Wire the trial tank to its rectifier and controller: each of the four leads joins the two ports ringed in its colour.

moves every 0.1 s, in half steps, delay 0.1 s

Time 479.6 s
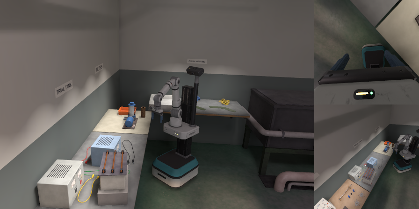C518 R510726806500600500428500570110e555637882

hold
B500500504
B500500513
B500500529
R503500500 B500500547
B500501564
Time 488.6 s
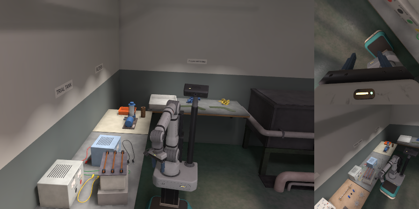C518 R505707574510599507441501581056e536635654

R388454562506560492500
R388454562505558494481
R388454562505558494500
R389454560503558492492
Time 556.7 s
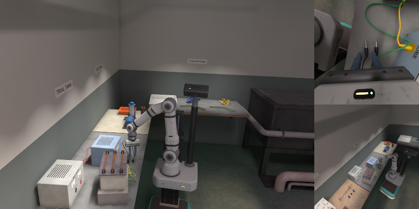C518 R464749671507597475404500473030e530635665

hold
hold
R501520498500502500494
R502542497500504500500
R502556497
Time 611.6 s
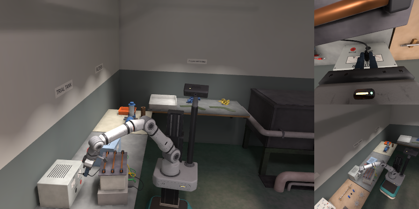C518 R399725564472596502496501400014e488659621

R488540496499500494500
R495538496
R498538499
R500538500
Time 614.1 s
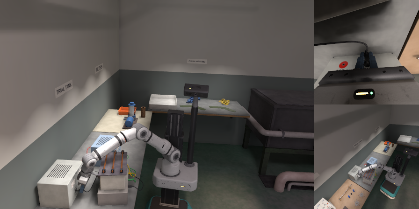C518 R392752564475597501496501400014e478670617

R474500501
R469500502
R469500502
R472500502
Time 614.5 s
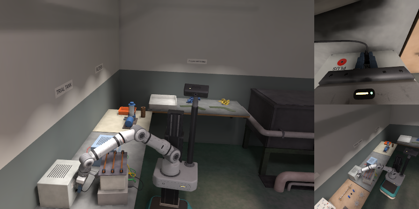C518 R389752564476597502496501400014e476673616

R472500502
hold
hold
R474500501
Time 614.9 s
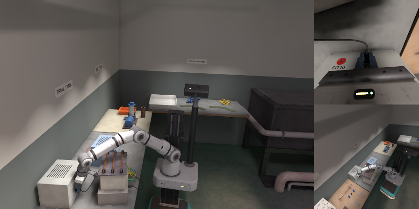C518 R389752564477597502496501400014e475674616

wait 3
R482500501
R490500500
R496500499
R500500500
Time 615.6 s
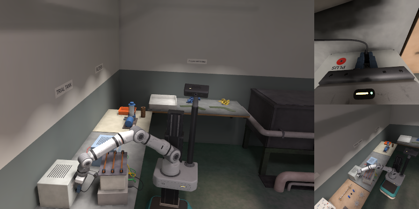C518 R389752564476597501496501400014e476673616

R503500500
hold
hold
R503500500499500502510
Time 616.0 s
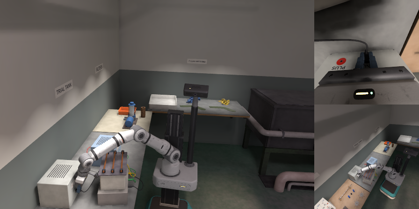C518 R389752564475597501496500400014e476672616

hold
hold
hold
hold
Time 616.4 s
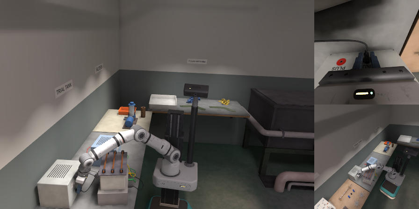C518 R389752564474597501496500400024e477671617

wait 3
R510480500500498500500
R519456501500502500500
R526428512500522500500
R526416526498544499500
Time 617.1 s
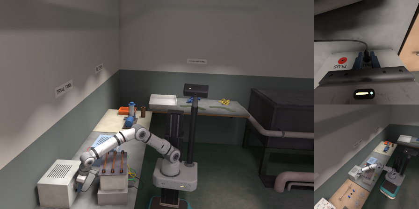C518 R392745564474597502491500400024e480667618

R520416537497564498500
R516424546496576499503
R512438551497582500500
R511446553497582500500
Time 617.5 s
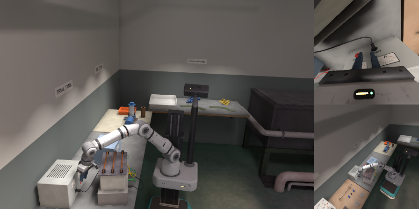C518 R396729573478597511445497416027e483663621

R512454555498582499500
R510460554499582502500
R504464555499580502500
R499466556499580502500
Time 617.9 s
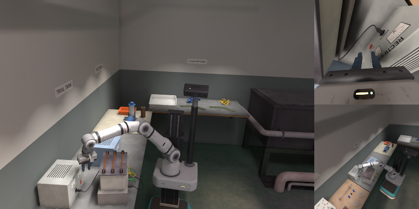C518 R397722582485597519412496453027e483661624

R490472557499582502500
R488476558499582502503
R483482557499582502500
R480488557500582503500
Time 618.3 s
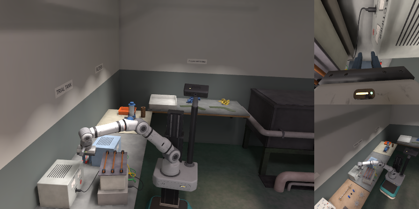C518 R395716596498597523401494515030e477665627

R479498556500580503500
R476506557500580503500
R473512557500582503500
R473518554500582503500
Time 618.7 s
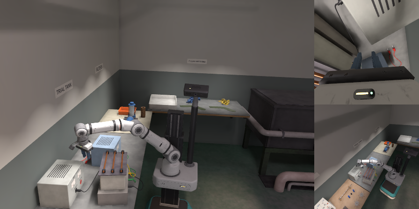C518 R390716607509597522426492566030e469670632

R474520556502580501500
R474522556502580501500
R474524556503580502500
R476526557503582502500
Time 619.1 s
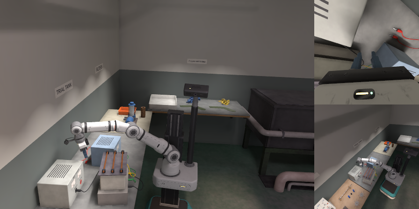C518 R385721618519597515473491596030e462676638

R478526558503582502500
R478528561502582501500
R479524559502580501500
R478526558503580500500
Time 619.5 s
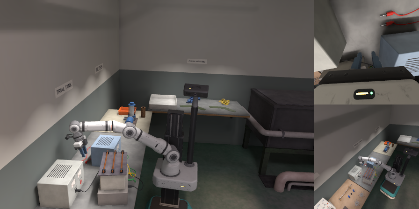C518 R380726630523597504529489595030e457680646

R476526560503580500500
R474526563503582500500
R475520568503582500500
R474522573503580500500
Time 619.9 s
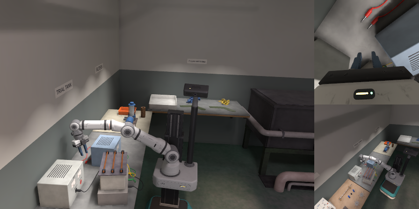C518 R375731643523597492576487564030e454683655

R476522581504578498500
R478522585504576498500
R480530575501564498500
R486542559501550498500
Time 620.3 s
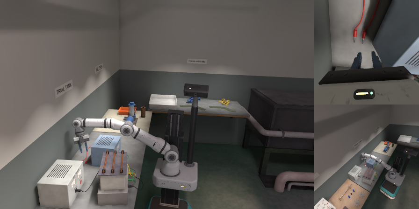C518 R371735657519597484596485522030e453684665

R493556530501528498500
R498562506
R500552493502502501500
R500536493
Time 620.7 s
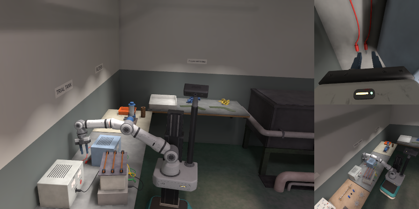C518 R370746662517597482599484505030e453684668

R500518497
hold
hold
hold
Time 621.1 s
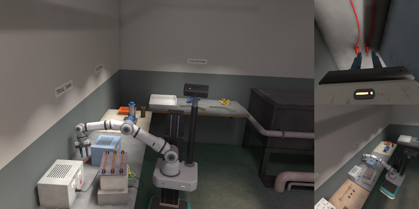C518 R370750662516597482599485505030e453684667

hold
R505516496500500497497
R511534495499500494500
R511546495499500494500
R507544498500500497496
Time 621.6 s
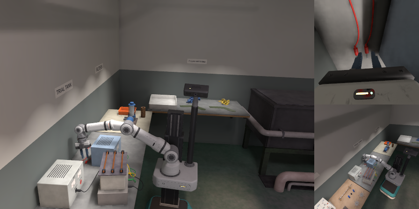C518 R371755661519597482598482505027e452685667

R501536498500500503500
R496528499501500506500
R493514500500500510500
R490506500499500512500
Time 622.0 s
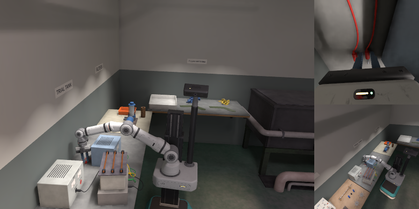C518 R371761661517597482599484504023e453685667

R490502500498500513500
R488500499501500513497
R488502499501500513500
R491502499499500512500
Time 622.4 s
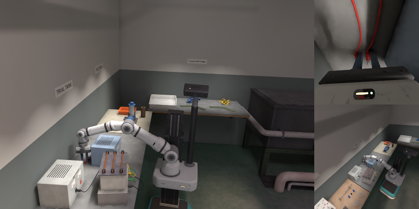C518 R369762661508598482600493505023e455681667

R492506501499500512500
R494506501499500509500
hold
R498504499
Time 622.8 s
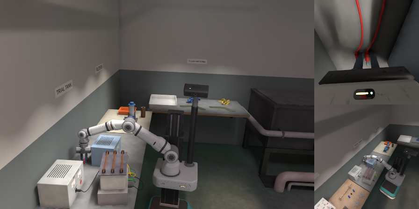C518 R367762661501598481600500505020e456679667

hold
R498504499500500500480
hold
hold
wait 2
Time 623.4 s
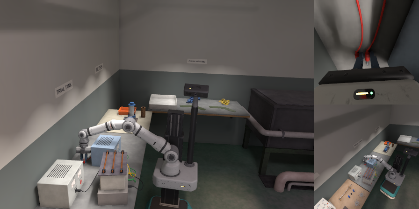C518 R367762661501598481600500504020e456679667

hold
hold
hold
hold
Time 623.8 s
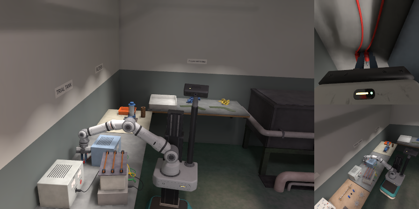C518 R367762661501598481600500505014e456679667

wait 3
R500484500
R500462500
R500440500
R501434498
R500434500
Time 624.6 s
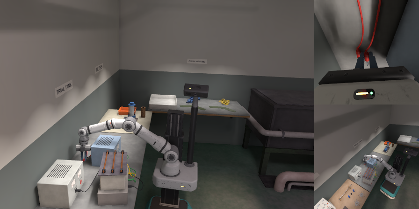C518 R367753661501598481600500505014e458676667

R500432500
R502426501
R502424497500496500500
R508434486498482499500
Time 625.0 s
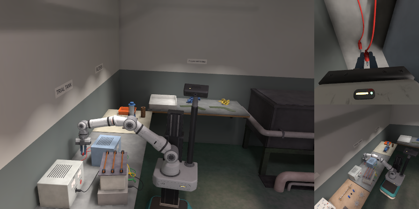C518 R367738661501598481600500505014e460674667

R512450474496462499500
R519468460492442497500
R525482452491428496500
R526492447492420494500
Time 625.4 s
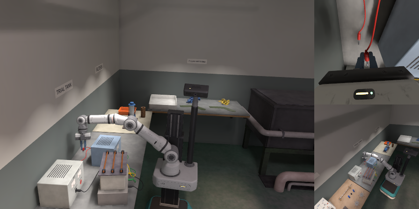C518 R370731655508597478594500534014e458676664

R526496447494418495500
R528498448494418495500
R531500451495420494500
R535500456496420492500
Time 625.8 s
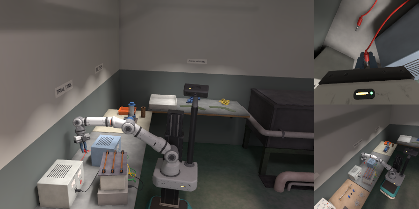C518 R376730645522596483561500580014e455681658

R537498463496420492500
R539496467499420492500
R540494469499418492500
R538492468501418491500
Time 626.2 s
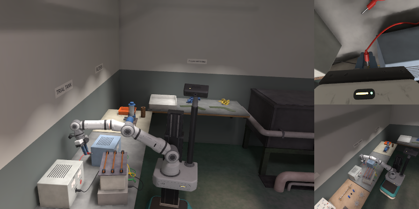C518 R383729637534594497509500600014e456681650

R536488471501420491500
R530486470503420492500
R522482469503420492500
R519476467505418494500
